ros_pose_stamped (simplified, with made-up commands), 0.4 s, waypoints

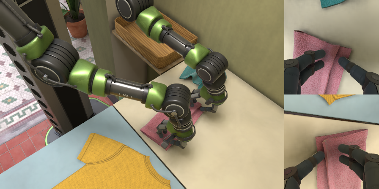R 556 -49 34, -32 7 -94, -94 11 33, 26, tips 0 -22 145, 12 21 146, -12 21 146. L 588 137 33, -32 8 -94, 95 3 -32, 24, tips 0 21 145, 12 -20 146, -12 -21 147. Base. Camera 683 -412 776, -33 51 -79, 84 54 0
right_pose: {position: {x: 0.5558, y: -0.0490, z: 0.0343}, orientation: {x: 0.655, y: -0.737, z: -0.134, w: 0.101}}
right_gripper: {position: 0.0255}
right_thumb: {thumb_x: 0.0000, thumb_y: -0.0219, thumb_z: 0.1453}
right_index: {index_x: 0.0115, index_y: 0.0208, index_z: 0.1464}
right_middle: {middle_x: -0.0115, middle_y: 0.0207, middle_z: 0.1463}
left_pose: {position: {x: 0.5882, y: 0.1373, z: 0.0327}, orientation: {x: -0.690, y: -0.704, z: 0.086, w: 0.143}}
left_gripper: {position: 0.0244}
left_thumb: {thumb_x: 0.0000, thumb_y: 0.0213, thumb_z: 0.1454}
left_index: {index_x: 0.0115, index_y: -0.0198, index_z: 0.1463}
left_middle: {middle_x: -0.0115, middle_y: -0.0206, middle_z: 0.1470}
base: {forward: 0.0000, left: 0.0000, turn_left: 0.000}

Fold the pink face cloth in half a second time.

right_pose: {position: {x: 0.5461, y: -0.0748, z: 0.0776}, orientation: {x: 0.648, y: -0.758, z: -0.060, w: 0.047}}
right_gripper: {position: 0.0259}
right_thumb: {thumb_x: 0.0000, thumb_y: -0.0226, thumb_z: 0.1458}
right_index: {index_x: 0.0115, index_y: 0.0206, index_z: 0.1463}
right_middle: {middle_x: -0.0115, middle_y: 0.0216, middle_z: 0.1462}
left_pose: {position: {x: 0.6052, y: 0.1352, z: 0.0670}, orientation: {x: -0.655, y: -0.751, z: 0.044, w: 0.067}}
left_gripper: {position: 0.0257}
left_thumb: {thumb_x: 0.0000, thumb_y: 0.0218, thumb_z: 0.1453}
left_index: {index_x: 0.0115, index_y: -0.0209, index_z: 0.1460}
left_middle: {middle_x: -0.0115, middle_y: -0.0205, middle_z: 0.1470}
base: {forward: 0.0000, left: -0.0002, turn_left: 0.000}
